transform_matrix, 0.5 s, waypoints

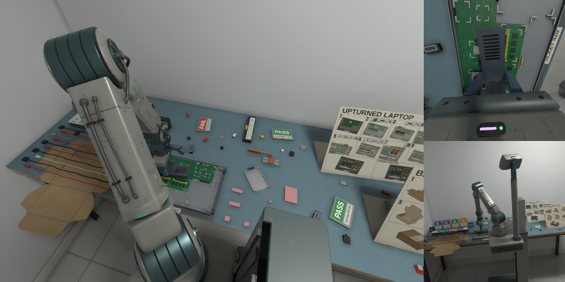R 255 -325 66, 0 -1 -100, -14 99 -1, 49. Base. Head -74 49. Camera -56 75 772, 18 -64 -75, -96 -27 0
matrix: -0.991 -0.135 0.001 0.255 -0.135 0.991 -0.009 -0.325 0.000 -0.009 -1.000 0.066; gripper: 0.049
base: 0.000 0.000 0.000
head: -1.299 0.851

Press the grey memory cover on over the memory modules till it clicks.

matrix: -1.000 0.004 -0.001 0.243 0.004 1.000 0.002 -0.289 0.001 0.002 -1.000 0.054; gripper: 0.039
